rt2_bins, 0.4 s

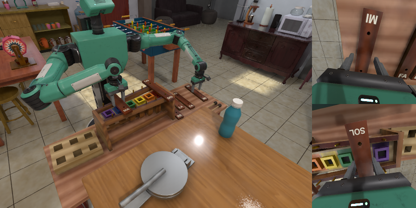R 528 -91 237, 0 0 -100, 9 -100 0, 48. L 459 607 37, 0 0 -100, -6 -100 0, 63. Base. Camera 1243 -332 800, -65 44 -62, 55 83 2

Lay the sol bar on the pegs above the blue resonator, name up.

0 128 128 121 128 128 128 163 128 128 120 128 128 128 108 128 128 128
